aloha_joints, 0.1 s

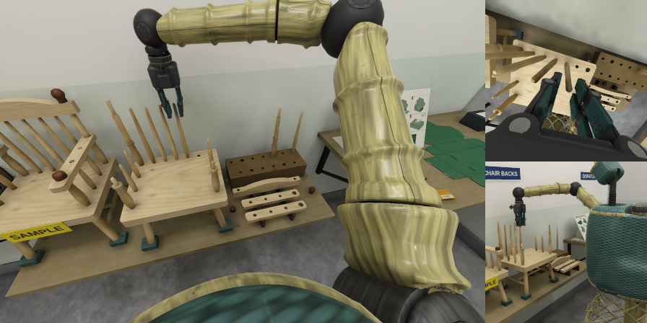R joints 123 28 69 91 118 86 -114, 769 -57 470, 0 -1 -100, -17 -99 1, 27. Torso joints 545. Base. Head -24 43. Camera 127 -34 778, 67 -29 -68, -40 -92 0
[2.146, 0.492, 1.200, 1.590, 2.065, 1.502, -1.989, 0.24, 0.545, 0.000, 0.000, 0.000, -0.415, 0.750]

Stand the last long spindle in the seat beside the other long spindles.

[2.169, 0.487, 1.215, 1.562, 2.087, 1.539, -2.003, 0.24, 0.545, 0.000, 0.000, 0.000, -0.413, 0.749]
